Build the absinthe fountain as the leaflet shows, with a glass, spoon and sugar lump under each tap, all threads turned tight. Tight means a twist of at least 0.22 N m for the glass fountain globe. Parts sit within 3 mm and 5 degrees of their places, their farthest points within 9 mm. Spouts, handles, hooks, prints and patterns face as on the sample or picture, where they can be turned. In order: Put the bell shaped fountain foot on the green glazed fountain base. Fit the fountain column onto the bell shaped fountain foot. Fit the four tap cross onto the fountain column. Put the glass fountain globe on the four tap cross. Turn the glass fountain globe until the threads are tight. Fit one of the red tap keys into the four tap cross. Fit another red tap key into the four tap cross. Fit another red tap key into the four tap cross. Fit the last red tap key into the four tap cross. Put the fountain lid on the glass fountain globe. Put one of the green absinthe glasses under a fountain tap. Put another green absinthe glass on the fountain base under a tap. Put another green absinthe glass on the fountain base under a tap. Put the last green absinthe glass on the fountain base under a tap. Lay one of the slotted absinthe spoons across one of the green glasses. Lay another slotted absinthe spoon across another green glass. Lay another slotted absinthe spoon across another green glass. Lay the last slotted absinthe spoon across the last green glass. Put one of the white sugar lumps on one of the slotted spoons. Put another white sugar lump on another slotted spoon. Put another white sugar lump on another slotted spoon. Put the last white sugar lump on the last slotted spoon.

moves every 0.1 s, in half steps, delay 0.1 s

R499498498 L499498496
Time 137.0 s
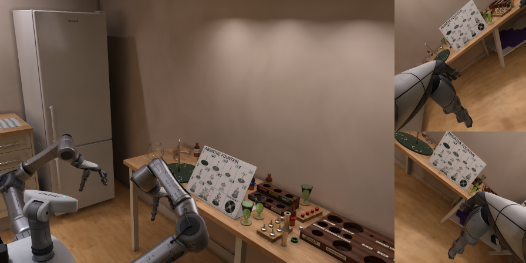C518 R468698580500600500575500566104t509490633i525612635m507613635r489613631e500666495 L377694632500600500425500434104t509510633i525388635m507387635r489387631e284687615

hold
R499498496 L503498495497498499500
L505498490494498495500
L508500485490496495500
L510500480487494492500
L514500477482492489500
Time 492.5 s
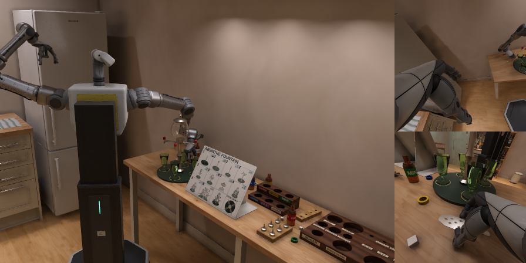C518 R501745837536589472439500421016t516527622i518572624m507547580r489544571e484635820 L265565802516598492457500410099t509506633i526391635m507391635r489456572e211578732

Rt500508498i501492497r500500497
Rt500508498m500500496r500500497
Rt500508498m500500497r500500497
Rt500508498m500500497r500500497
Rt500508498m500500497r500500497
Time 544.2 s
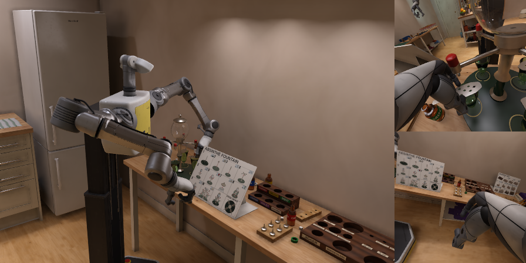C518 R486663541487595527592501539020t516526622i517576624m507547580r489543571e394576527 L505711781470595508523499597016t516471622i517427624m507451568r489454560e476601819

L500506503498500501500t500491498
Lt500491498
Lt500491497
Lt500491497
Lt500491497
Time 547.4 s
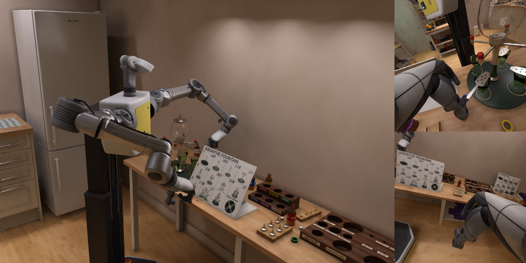C518 R486663541487595527592501539020t516526622i517576624m507547580r489543571e394576527 L529696776479595522573500569023t515477622i517422624m507453580r489456572e496603807

L530490493501538502500
L530492493502538499500
L527494493502538499500
L527492493500538500500
L527494493500538500500
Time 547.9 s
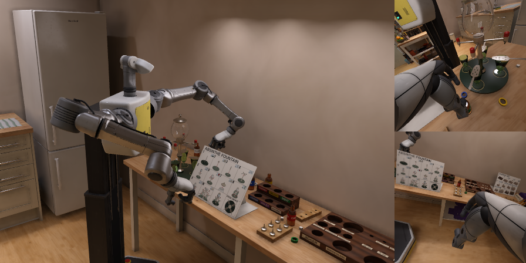C518 R486663541487595527592501539020t516526622i517576624m507547580r489543571e394576527 L538694775488595528592500538023t515477622i517422624m507453580r489456572e506604799

L528494494502538499500
L526494495502538499500
L525492494500538500500
L526492495500538500500
L526494495502538499500e525492469
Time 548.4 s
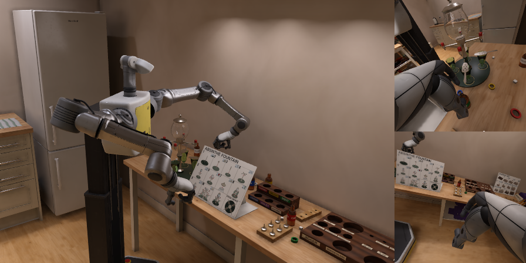C518 R486663541487595527592501539020t516526622i517576624m507547580r489543571e394576527 L545693773498595530600500507023t515477622i517422624m507453580r489456572e511603793

L526494495502538499500e521490472
L525492494500538500500e521490472
L525492497500538500500
L526492495502538499500
L526494495502538499500
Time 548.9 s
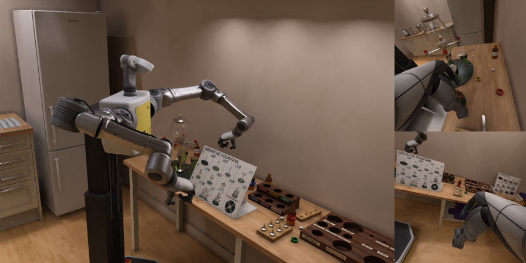C518 R486663541487595527592501539020t516526622i517576624m507547580r489543571e394576527 L554691772509595529596500471023t515477622i517422624m507453580r489456572e515600787

L526494495500538500500
L526494495500538500500
L526494498500538500500
L526494498502538499500
L525496497502538499500
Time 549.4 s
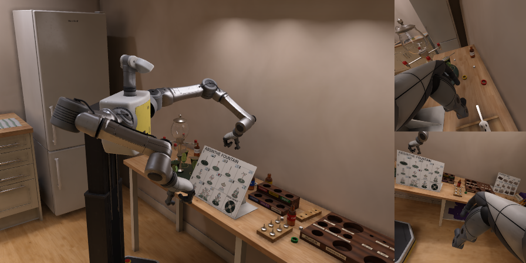C518 R486663541487595527592501539020t516526622i517576624m507547580r489543571e394576527 L563690770520595524576500436023t515477622i517422624m507453580r489456572e518596783

L523500498499536498500
L522504499499538498500
L520506500500538500500
L519510499500538500500
L516516498500538500500
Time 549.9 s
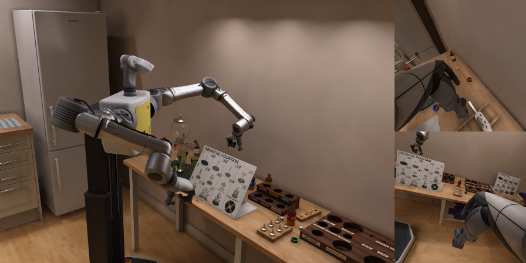C518 R486663541487595527592501539020t516526622i517576624m507547580r489543571e394576527 L570692769527595515549500413023t515477622i517422624m507453580r489456572e518595783

L512520499500538497500
L511524502500538497500
L511528502500538500500
L508532501500536500500
L507534502499536498500
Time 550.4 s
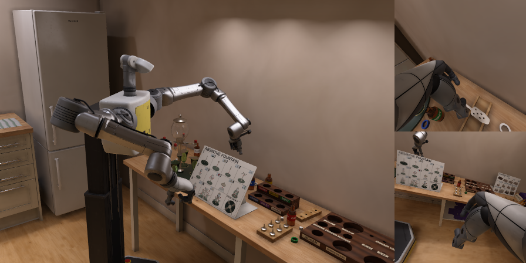C518 R486663541487595527592501539020t516526622i517576624m507547580r489543571e394576527 L574699768530595505515501401023t515477622i517422624m507453580r489456572e517596785

L504538502499538498500e498508504
L502542503500538500500
L500546503500538500500
L498550504499538498500
L499552506499538498500
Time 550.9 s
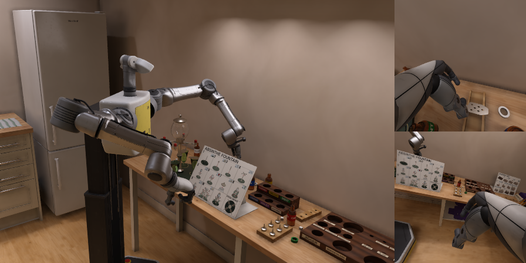C518 R486663541487595527592501539020t516526622i517576624m507547580r489543571e394576527 L575710768530595495482500402023t515477622i517422624m507453580r489456572e516598786

L498552504500538500500
L498552504500538500500
L498552504499538498500
L498552504499536498500
L500548503499534498500
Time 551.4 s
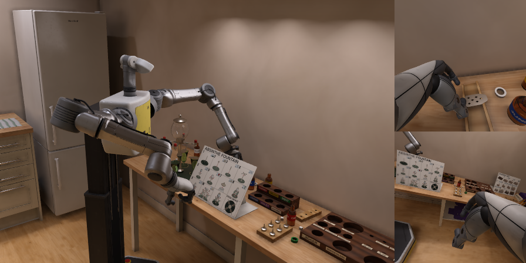C518 R486663541487595527592501539020t516526622i517576624m507547580r489543571e394576527 L575727768526595483445500416023t515477622i517422624m507453580r489456572e514607788

L500538503499528498500
L500526503500518500500e504516495
L498512501500508500500e507508490
hold
hold
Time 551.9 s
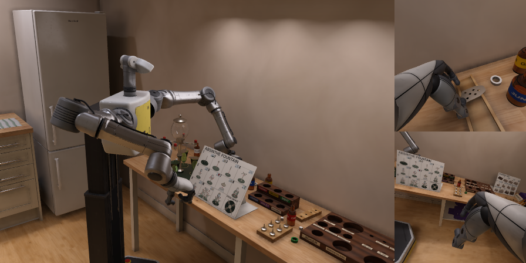C518 R486663541487595527592501539020t516526622i517576624m507547580r489543571e394576527 L575733768523595479433500425023t515477622i517422624m507453580r489456572e515611788

hold
L500498503
hold
L498498501
hold
L500504500
L503516498500502497500
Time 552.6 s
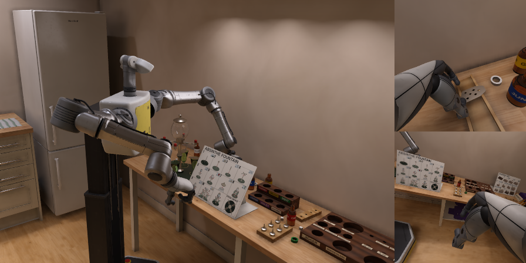C518 R486663541487595527592501539020t516526622i517576624m507547580r489543571e394576527 L575733768523595479434500425023t515477622i517422624m507453580r489456572e515610788

L505524496
L505528496
L505526494
L504520495
L502510496
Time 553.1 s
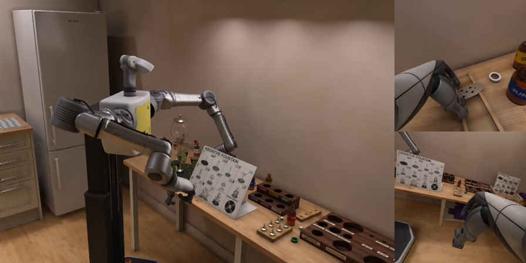C518 R487663541487595527592501539020t516526622i517576624m507547580r489543571e394576527 L577739767524595479433501426023t515477622i517422624m507453580r489456572e516616785

L498504501
hold
hold
L498498501t501496500i501504500
Lt501495500i501506500
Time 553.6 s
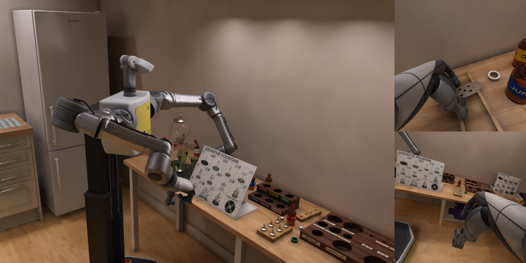C518 R486663541487595527592501539020t516526622i517576624m507547580r489543571e394576527 L577741767524595479433501426023t515477622i517422624m507453580r489456572e517618785

Lt501495500i501506500
Lt501495500i501506500
Lt501495500i501506500
Lt500497499i500503498m500500499r500500499
Lt501494498i501506497m500500497r500500497
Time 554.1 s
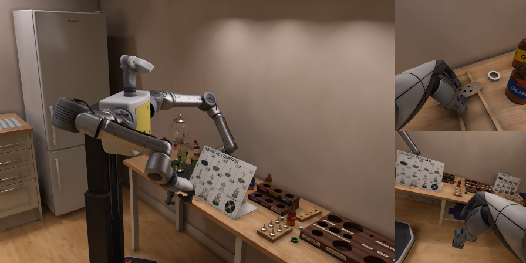C518 R486663541487595527592501539020t516526622i517576624m507547580r489543571e394576527 L577741767524595479433501426015t516472623i518428625m507453580r489456571e517618785

Lt501491497i501509496m500500496
Lt501491498i501509497r500500497
Lt501491498m500500497r500500497
Lt501491498m500500497r500500497
Lt501491497m500500497r500500497
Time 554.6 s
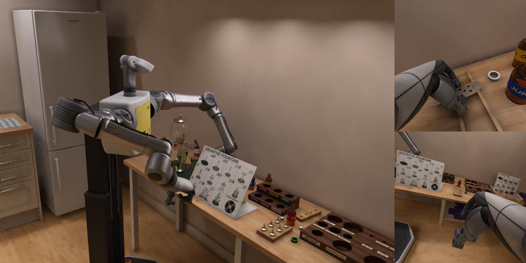C518 R486663541487595527592501539020t516526622i517576624m507547580r489543571e394576527 L577741767524595479433501426015t516472623i518428624m507453575r489456567e517618785

Lt501491497m500500497r500499497
L498492501
L498482501t501491498m500500497r500499497
L498470501
L498462501t501491498i502510496m500499497r500499498
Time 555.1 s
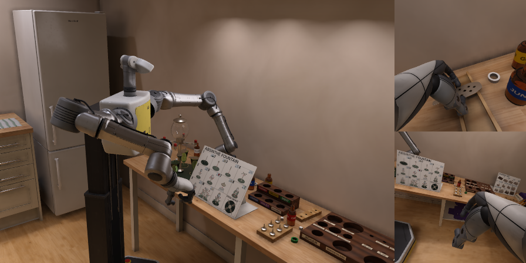C518 R487663541487595527592501539020t516526622i517576624m507547580r489543571e394576527 L577739767524595479433501426015t516472622i517428624m507453571r489455562e516617785

L497448500
L497428500
L499408498e484428519
L497396500e478420521
L493390498500498500500e474418519
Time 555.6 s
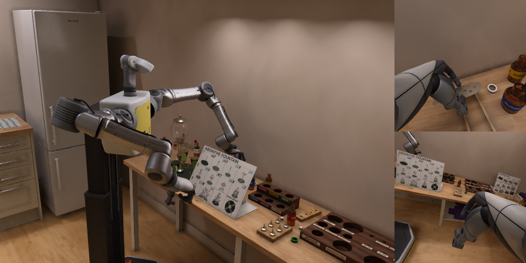C518 R486663541487595527592501539020t516526622i517576624m507547580r489543571e394576527 L577720766524595479433501426016t516472623i518428624m507452568r489454561e513603790

L490388493500496500500
L482392486498490501500
L469398475498484501500
L457404465500478503500
L445412456501472502500
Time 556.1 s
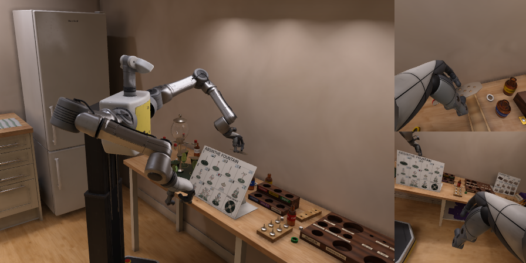C518 R486663541487595527592501539020t516526622i517576624m507547580r489543571e394576527 L572691762526595482440501420016t516472623i518428624m507452568r489454561e504584796

L437424447500466500500e506462478
L432436441498464501500
L431444439500462503500
L429448438501462502500
L429450438501462502500
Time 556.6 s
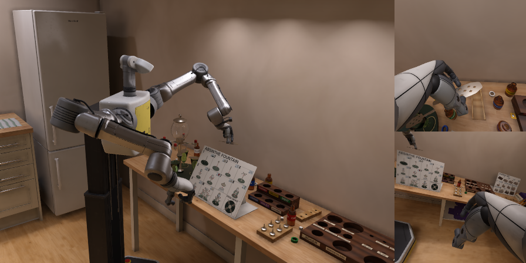C518 R486663541487595527592501539020t516526622i517576624m507547580r489543571e394576527 L554672748530595490469500405016t516472623i518428624m507452568r489454561e504574792

L429452440500460503500e538476440
L429454440498460501500
L429458443500462500500
L429466450501462502500
L429476458500460503500
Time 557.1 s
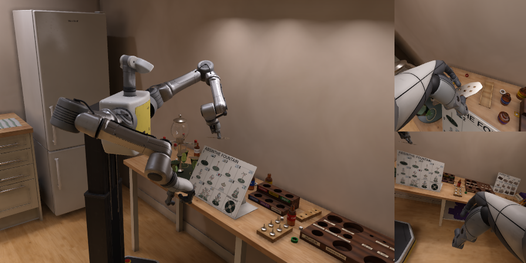C518 R486663541487595527592501539020t516526622i517576624m507547580r489543571e394576527 L536660732532595502505500400016t516472623i518428624m507452568r489454561e513569777

L428488466498460501500
L427502474498462501500
L425514483500462503500e525516459
L423524490500460503500
L423536497498460501500
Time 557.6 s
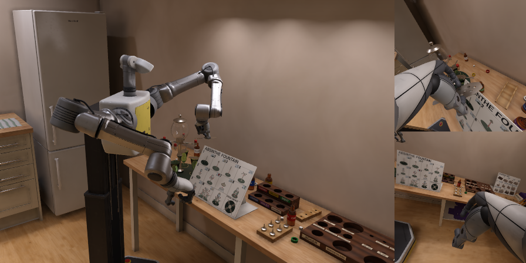C518 R486663541487595527592501539020t516526622i517576624m507547580r489543571e394576527 L514660725529595514543500410016t516472623i518428624m507452568r489454561e522571763

L425548506498462501500
L423558514498460501500
L423566520498460501500
L421568521498460501500e514562502
L421568521498460501500
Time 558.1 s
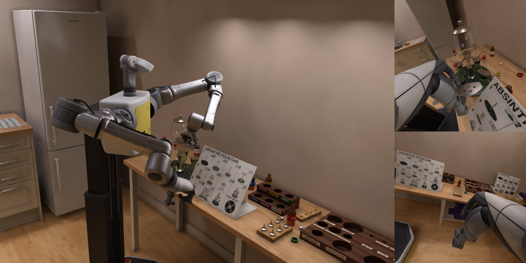C518 R486663541487595527592501539020t516526622i517576624m507547580r489543571e394576527 L494675728523595523572499431016t516472623i518428624m507452568r489454561e527586761

L419568522500462503500
L421570524500462503500
L425572530498460501500
L431572541498462501500
L440570557498466501500
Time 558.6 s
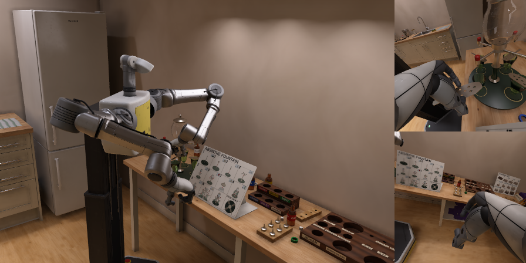C518 R486663541487595527592501539020t516526622i517576624m507547580r489543571e394576527 L475693734514595529591499458016t516472623i518428624m507452568r489454561e527602766

L455568570498470501500e459534580
L474560579498478501500
L494548584497488500500
L504534574
L508520551
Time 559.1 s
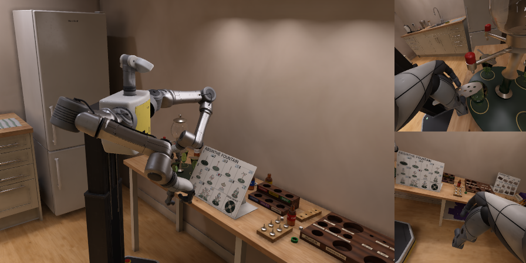C518 R486663541487595527592501539020t516526622i517576624m507547580r489543571e394576527 L467709754508595530597499477016t516472623i518428624m507452568r489454561e516610787

L506508528e481496524
L503502510e489502513
hold
hold
hold
hold
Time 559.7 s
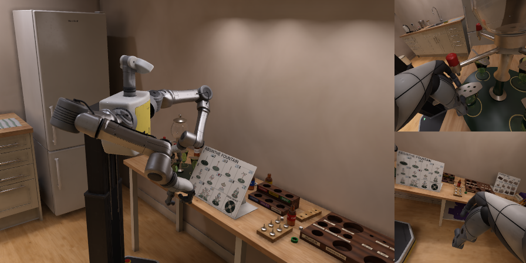C518 R486663541487595527592501539020t516526622i517576624m507547580r489543571e394576527 L468711759508595530597499477016t516472623i518428624m507452568r489454561e510609793

hold
L498506501501498502500
L498510501
L500508500
hold
hold
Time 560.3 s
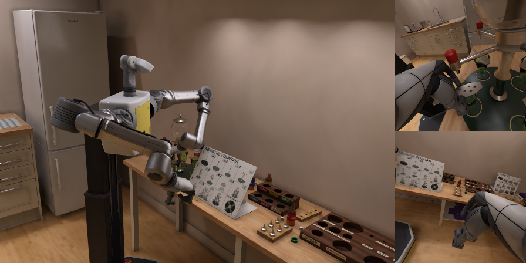C518 R486663541487595527592501539020t516526622i517576624m507547580r489543571e394576527 L469713759507595531598500478016t516472623i518428624m507452568r489454561e511611793

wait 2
Lt501492498i501508497m500499499r500499499
Lt500497499i500503499
Lt500501500i500499500m500501500r500501500
Lm500501501r500501501
Lt500501500
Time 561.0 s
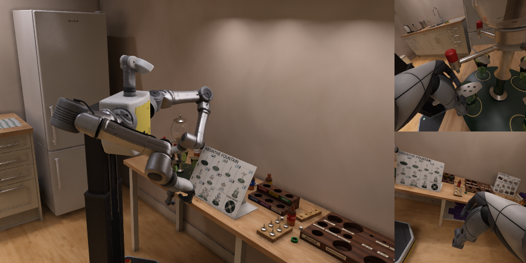C518 R486663541487595527592501539020t516526622i517576624m507547580r489543571e394576527 L469713759507595531597500478016t516472623i518428624m507452568r489454560e511611793

Lt499503500i499496500m500500504r500501504
Lt500502500m500500506r500501506
Lm500501508r500502507
Li500500499m500500506r500501506
Lm500500505
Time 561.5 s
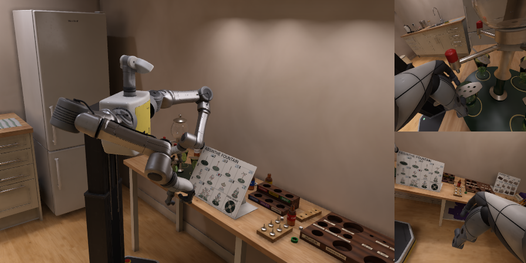C518 R486663541487595527592501539020t516526622i517576624m507547580r489543571e394576527 L469713759507595531597500478020t515475623i517424624m507453576r489456568e511611793

Lr500500502
Lr500500501
hold
Lm500500501
hold
L498500504
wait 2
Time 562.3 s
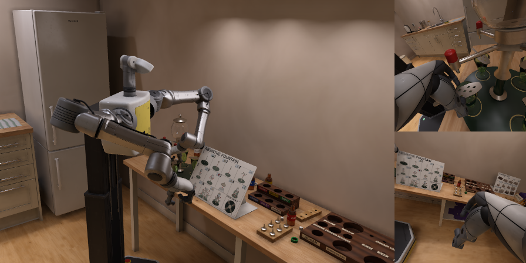C518 R486663541487595527592501539020t516526622i517576624m507547580r489543571e394576527 L469713759507595531597500478020t515475623i517424623m507453580r489456571e511610793

hold
L498484497
L496466491
L501448482500504500500
L510434473501508502500
L520424463500514500500
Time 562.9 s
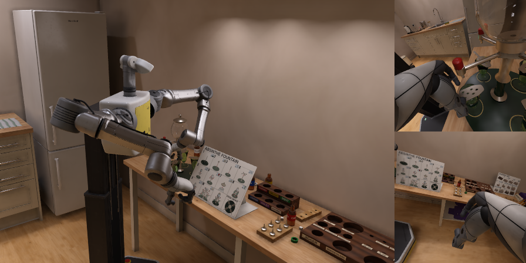C518 R486663541487595527592501539020t516526622i517576624m507547580r489543571e394576527 L469706757507595530597500477020t515475623i517424623m507453580r489456571e511607793

L528416457500520500500
L531412455500522500500e528442454
L534414455500522500500
L542416459500522500500
L550420470500524500500
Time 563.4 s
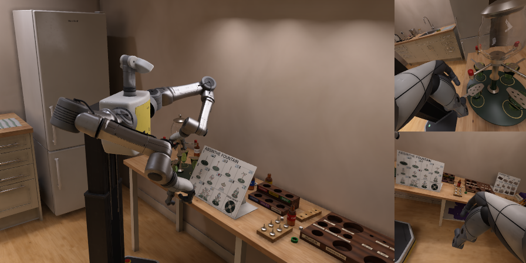C518 R487663541487595527592501539020t516526622i517576624m507547580r489543571e394576527 L477683745512595528592500460020t515475623i517424623m507453580r489456571e516593784

L565430490502526499500
L578444508502526499500
L587464528500526500500
L592482544500524500500e467472529
L592496551502524499500
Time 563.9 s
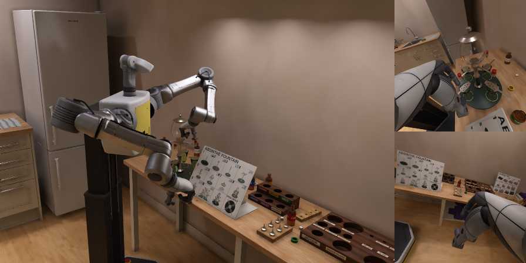C518 R486663541487595527592501539020t516526622i517576624m507547580r489543571e394576527 L496667743518595524580500440020t515475623i517424623m507453580r489456571e512579785

L592508551502524499500
L594516547502522499500
L595522545500522497500
L595528542500522497500
L594532540500522497500e508508494
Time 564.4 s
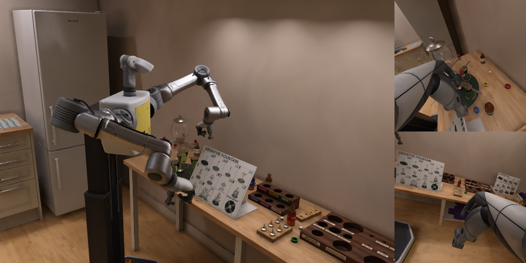C518 R486663541487595527592501539020t516526622i517576624m507547580r489543571e394576527 L521669756522596520566501425020t515475623i517424623m507453580r489456571e507578791

L593536536500522497500
L591538532500522497500
L584538530500520497500
L573534526500518497500
L553524518500514497500
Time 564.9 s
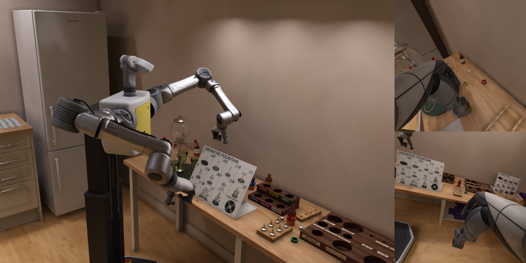C518 R486663541487595527592501539020t516526622i517576624m507547580r489543571e394576527 L546679764525596516551501414020t515475623i517424623m507453580r489456571e510582789

L534516512500510497500
L516508508
hold
L498498501500500500500
hold
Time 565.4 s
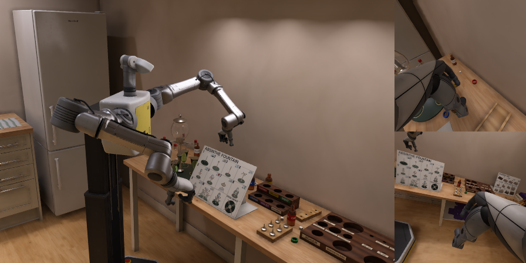C518 R486663541487595527592501539020t516526622i517576624m507547580r489543571e394576527 L555683767527595514544500410020t515475623i517424623m507453580r489456571e512584788

hold
L498500501
B500500501
B497503508
B492509521
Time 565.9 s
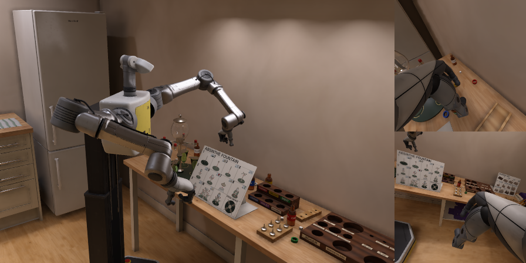C518 R487663541487595527592501540020t516526622i517576624m507547580r489543571e394576527 L555683767527595514544501410020t515475623i517424623m507453580r489456571e512584788

B487516537
B482521550
B478526560
B475528566
B474529570
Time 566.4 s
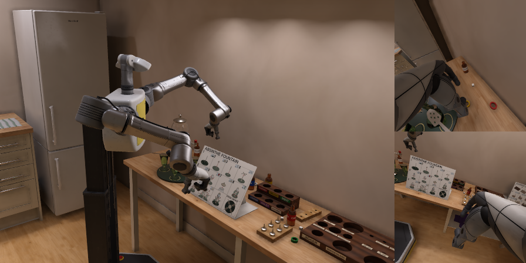C518 R504663575482595524582501557020t516526622i517576624m507547580r489543571e416576542 L525684810524595519562501421020t515475623i517424623m507453580r489456571e478584821

B474528570
B476527565
B479524557
B483520548
B488514534
